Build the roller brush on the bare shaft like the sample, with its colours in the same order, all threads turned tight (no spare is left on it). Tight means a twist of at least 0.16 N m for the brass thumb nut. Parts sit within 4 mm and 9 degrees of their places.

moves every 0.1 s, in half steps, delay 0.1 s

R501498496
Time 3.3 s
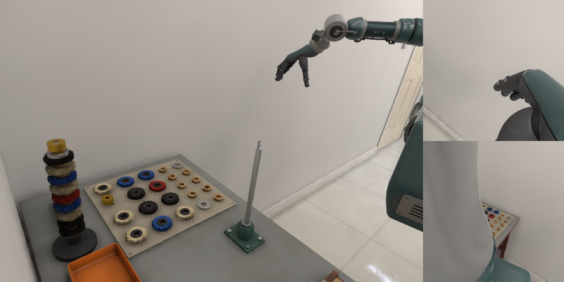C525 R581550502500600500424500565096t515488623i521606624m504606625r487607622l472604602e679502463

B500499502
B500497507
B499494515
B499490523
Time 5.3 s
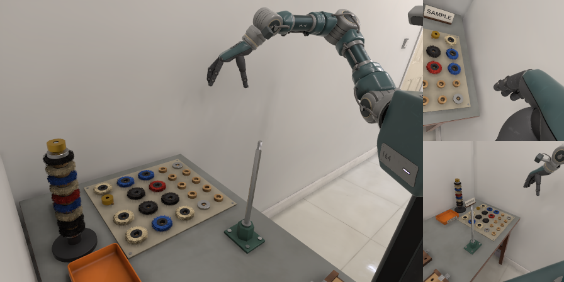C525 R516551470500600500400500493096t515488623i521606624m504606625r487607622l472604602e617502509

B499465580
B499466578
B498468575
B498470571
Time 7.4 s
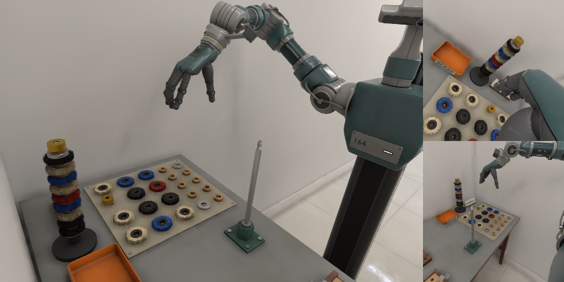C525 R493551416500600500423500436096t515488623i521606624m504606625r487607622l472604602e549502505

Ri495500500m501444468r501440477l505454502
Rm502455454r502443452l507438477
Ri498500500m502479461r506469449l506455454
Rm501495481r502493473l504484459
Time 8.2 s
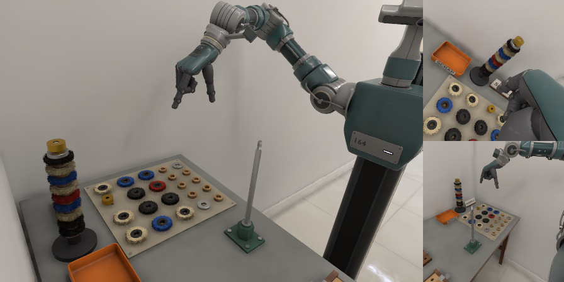C525 R493551416500600500423500436072t515488623i515606624m506543575r490540568l479538561e549502505

R499502514500506500500
R496504524500508500500
R491506535499512498500
R489508545499518498500
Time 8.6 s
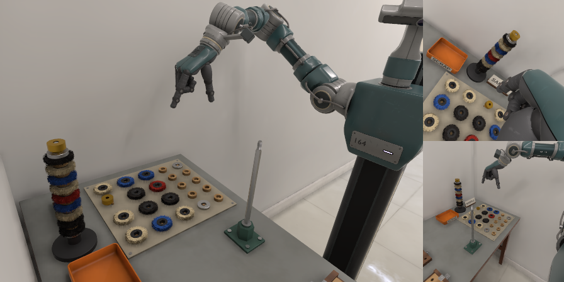C525 R492551419500600500420500440072t515488623i515606624m506544574r491541566l479539560e550503507

R487514552497522495500e513516530
R489520561497524495500
R490524565498526493500
R489530567496528493500
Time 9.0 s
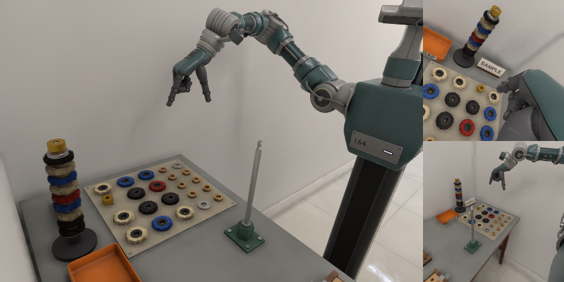C525 R489555432504600497411502455072t515488623i515606624m506544574r491541566l479539560e552507514

R491538570496530491500
R496546567494532490500
R501554562495532488500e511550540
R505560553495530488500e505558536
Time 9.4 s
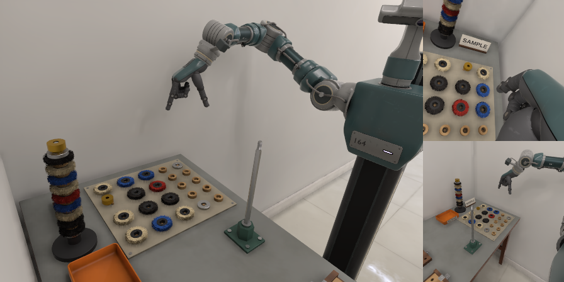C525 R487563445509599491404506473072t515488623i515606624m506544574r491541566l479539560e555516523

R508568543495530486500e500562531
R511572532493528486500e498564524
R516574517493526486500e495566519
R520572503495524486500e489566512
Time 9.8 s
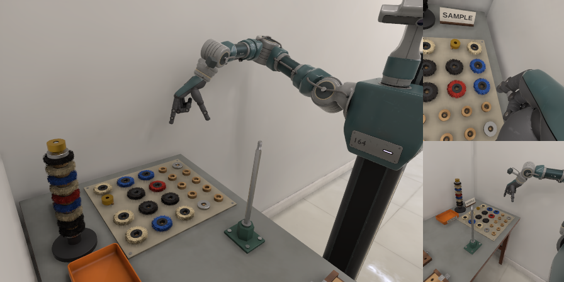C525 R488580455517597481402517497072t515488623i515606624m506544574r491541566l479539560e556529530

R521572489497520487500e479568501
R523568475499518489500e475564494
R524562463498516491500e472558489
R525556457500512492500e468550482
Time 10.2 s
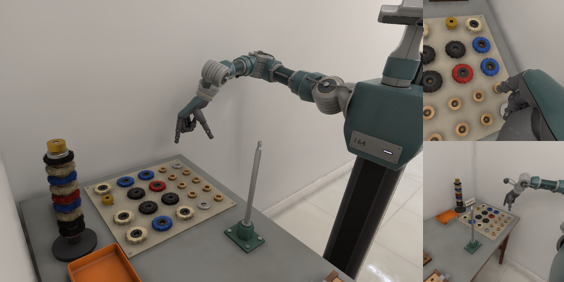C525 R493595451523594476404526511072t515488623i515606624m506544574r491541566l479539560e552543531

R525548451501510494500e463542474
R526540447502508499500e465538468
R524532444503506503500
R522524444505506505500e462528464
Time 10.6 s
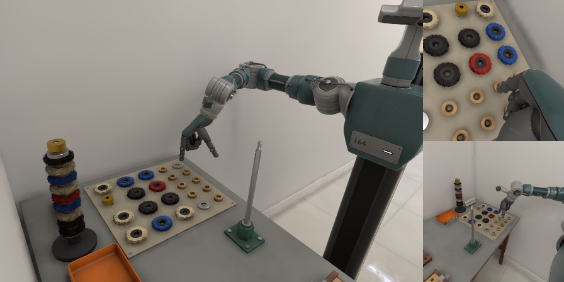C525 R498605440524594475406529518072t515488623i515606624m506544574r491541566l479539560e544553525

R519516447504504507500e462510462
R519506449506504510500e464492462
R517502457505504512500e468488463
R512498460505502514500e472490464
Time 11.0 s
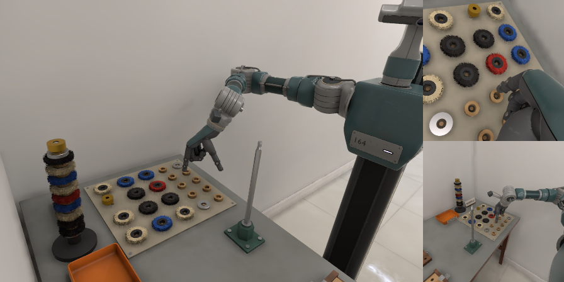C525 R501609428517596478405522523072t515488623i515606624m506544574r491541566l479539560e536557516

R511496466505502514500e475490467
R509492471505502514500e479486470
R506490475505502514500
R505490479503502513500
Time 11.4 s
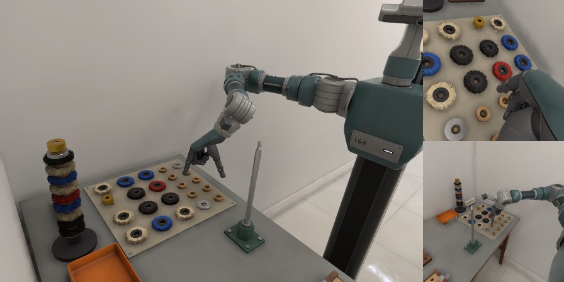C525 R502608422506598481404511525072t515488623i515606624m506544574r491541566l479539560e531554508

R504490484503502513500
R502492490501500511500
R502492490500500508500
R501494494500500506500
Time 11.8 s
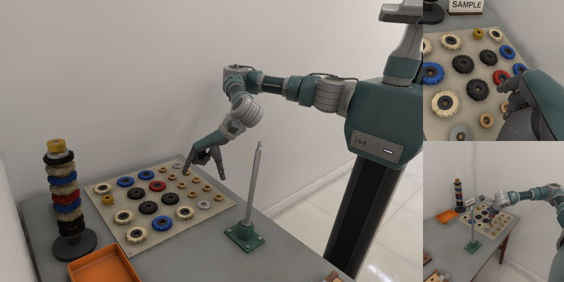C525 R502606419498598483404503526072t515488623i515606624m506544574r491541566l479539560e528554504

R503496497
Re497462495
R502498499
Re497462495
hold
Re499462496
Re499462496
R504498501
R504496499
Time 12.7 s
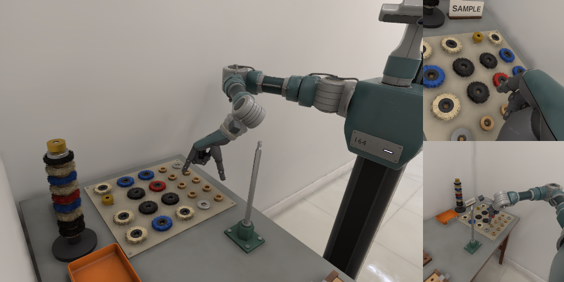C525 R502605418496598483403501526072t515488623i515606624m506544574r491541566l479539560e527554502

R504496499
Re499464496
Re499462496
Re499462496
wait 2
R505512497502502500500t500505501i500496501
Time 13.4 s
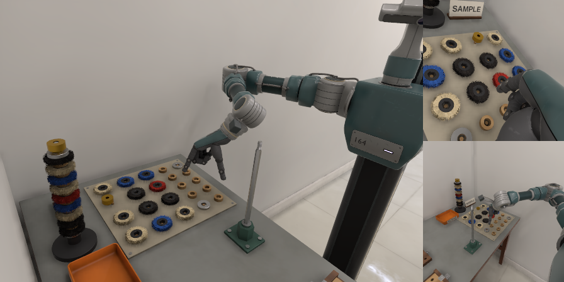C525 R502605418496598483403501526072t515488623i515606624m506544574r491541566l479539560e527554502

R508528492t500510502i500490502
R509546488t500512501i500489501
R511560488t500511499i500487496
R511564490500500502500t500510494i500489491
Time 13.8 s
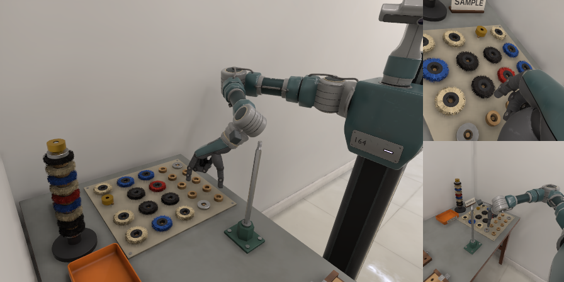C525 R503613416496599484404500527054t515499625i515594625m506544574r491541566l479539560e526556500

R508562494t500511487i500488484
R505548497t501511488i500494493
R504532499t500505498i500497499m500500499r500500498l500500498
R504516499t499501496i500499496m500500501r499500500l500500499
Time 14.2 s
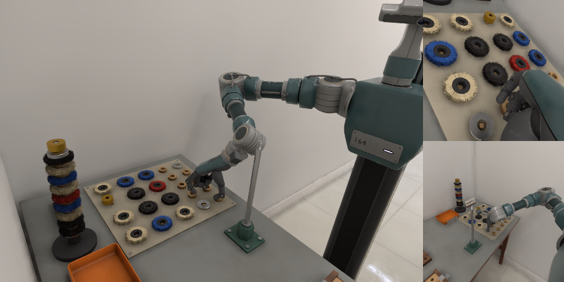C525 R504625415495599484404500527033t516514613i515580613m506544574r491541566l479539560e525561497

Rt499501497i500499499m500500501
Rt500504495i500497499m500500498r500500499l500501499
Rt500501497i500501499m500500499r500499500l500500501
Rt500500501i500499498r500500499l501500500
R500502498t500498498i500501497m500500501r500500501l500500501
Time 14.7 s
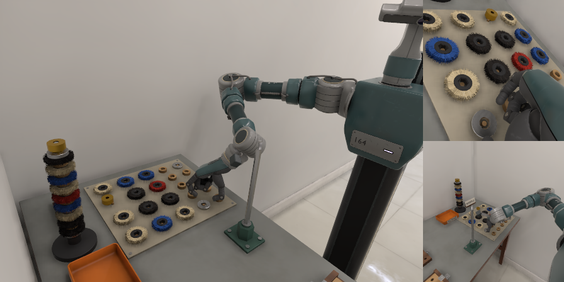C525 R504626415495599484404500527029t515516610i515578612m506544573r490540565l479539559e525561497

R499506498t501501499i500500501
R499510498t500504498i500497500m500500498r500500499l500500499
R502510499t500500499i500500498m500500501r500500501l501500500
R502510499m500500501r500500501
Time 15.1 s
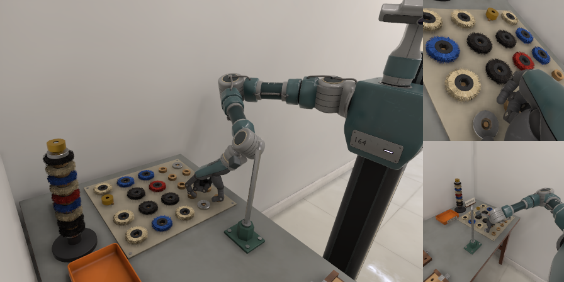C525 R503628414495599484404500527029t516517608i516578610m506544573r490540566l478539559e525562496

R502510499r500500501l500500501
R502510500i500501500
R504510501
R504510501
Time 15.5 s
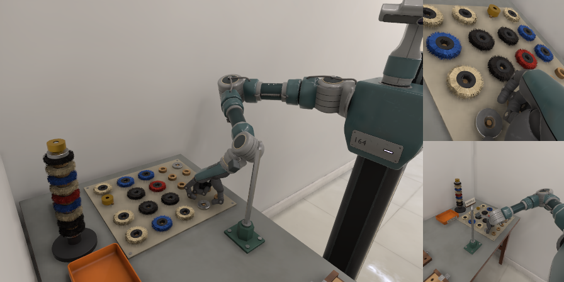C525 R503630414495599484404500527030t516516607i516578607m506544574r490540566l479539560e525563496

R502510499
R502508499
R502504500
R502502500500500500500
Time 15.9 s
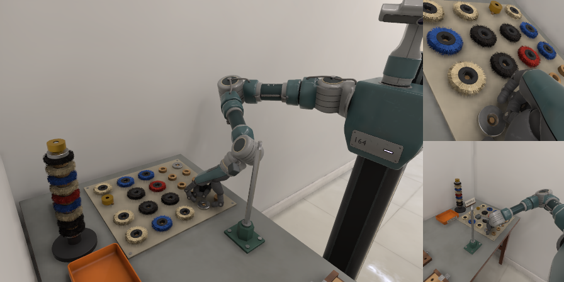C525 R504632414495599484404500527030t516516607i516578608m506544574r490540566l479539560e525564495

R502504500
R502504499
R502502499
R502502500
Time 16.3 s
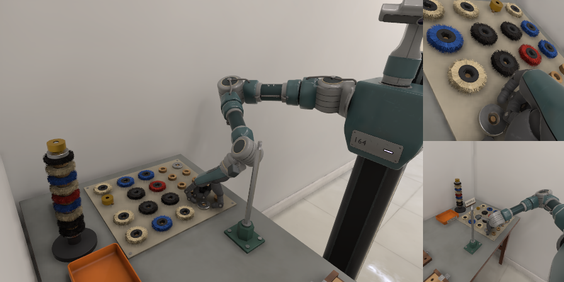C525 R504634414495599484404500527030t516516607i516578608m506544574r490540566l479539560e525564495

R502504500
R502498500
hold
hold
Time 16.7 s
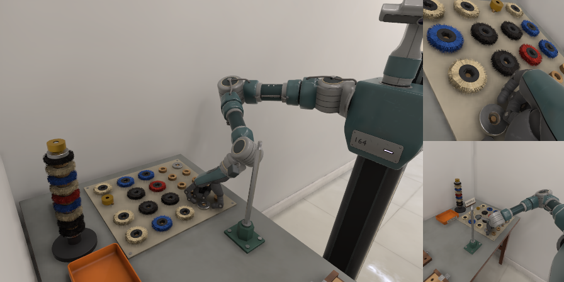C525 R504634414495599484404500527030t516516607i516578608m506544574r490540566l479539560e525564495

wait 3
R502500500t500501500i500499500
R502502500500498500500t501504499i501495500
hold
R502502499t501506500i501495500
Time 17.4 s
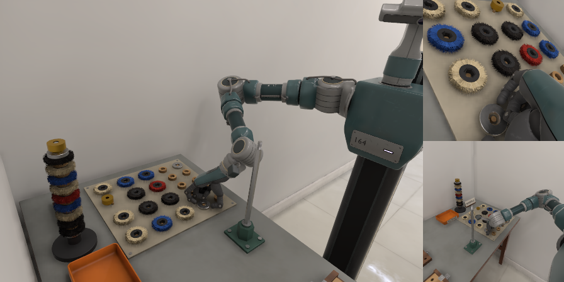C525 R504634414495599484404500526027t516518606i516575608m506544574r490540566l479539560e525564495

Ri500495500
Ri500495500
Rt500500499i500497499r500500499l500500499
Rt500506498i501493497m500500497r500500497l500500498
Rt500512497i502488495l501500497
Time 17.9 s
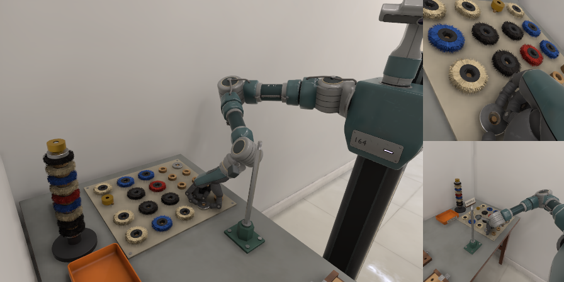C525 R503634414495599483404500526022t517521607i517572608m506544574r490540566l478539560e525564495

R502498500t501513497m500500497r500500497
R502490500t501515496i502486495m500500497r500500497l501501497
R502478500500502500500t501513496i502488496m500500497r500500497
R502462499t500508498i501492498m500500497r500500497l500501498
